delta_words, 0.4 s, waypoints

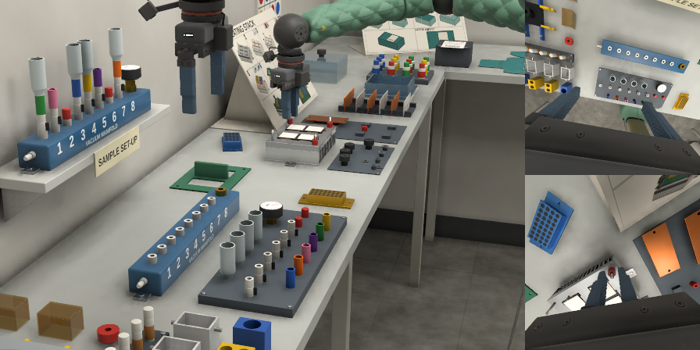R 72 603 2148, 0 100 0, 60 0 80, 21. L -91 349 1339, 0 100 0, 31 0 95, 110. Base. Camera 678, 0 34 94, 100 0 0

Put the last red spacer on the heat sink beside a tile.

R right 46 up 25 away 20 ccw 2 open 5 L right 0 tipaway 0
